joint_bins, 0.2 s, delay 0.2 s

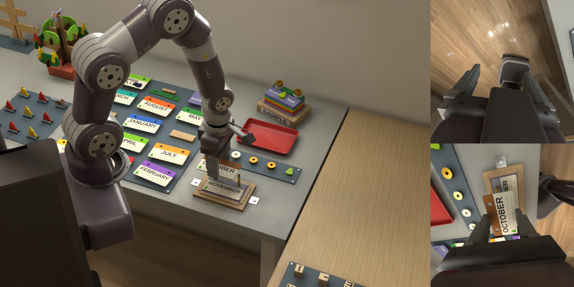R joints 81 15 37 113 4 15 -130, 108 -479 72, 2 0 -100, -71 71 -1, 55. L joints 7 28 24 96 0 32 -7, 451 236 100, 0 0 -100, 0 -100 0, 94. Torso joints 727. Base. Camera -987 -95 1235, 69 -24 -69, -35 -94 -3

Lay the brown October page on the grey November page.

132 128 128 127 128 128 124 136 128 128 128 128 128 128 128 255 128 128 128 128
